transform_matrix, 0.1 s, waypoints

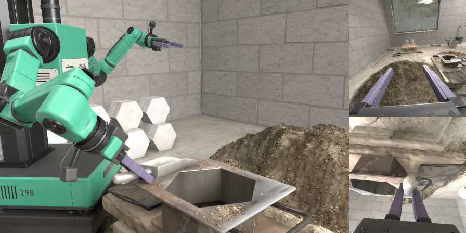R 453 -473 375, 48 50 -72, -72 70 0, 18. L 454 339 663, 77 -61 -17, -62 -79 0, 80. Camera 580 -1072 633, -9 97 -21, 100 9 -3
right matrix: -0.503 -0.717 0.482 0.453 -0.516 0.697 0.498 -0.473 -0.693 0.001 -0.721 0.375; gripper: 0.018
left matrix: 0.137 -0.618 0.774 0.454 -0.106 -0.786 -0.608 0.339 0.985 0.001 -0.174 0.663; gripper: 0.080

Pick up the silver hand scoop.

right matrix: -0.502 -0.713 0.490 0.454 -0.513 0.701 0.495 -0.437 -0.696 -0.002 -0.718 0.401; gripper: 0.000
left matrix: 0.137 -0.617 0.775 0.454 -0.106 -0.787 -0.608 0.340 0.985 0.001 -0.174 0.663
